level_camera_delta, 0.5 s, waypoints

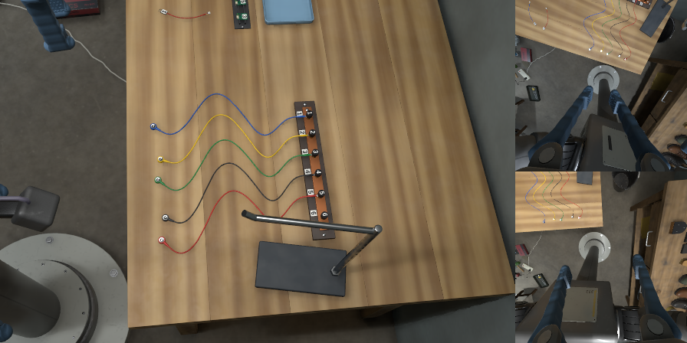R -221 525 115, 0 100 0, 20 0 -98, 124. L -204 545 408, 0 100 0, 23 0 -97, 34. Camera 1022, 7 92 38, 100 -7 0

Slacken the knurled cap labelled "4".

R500500500500500500500 L671645500500493497491
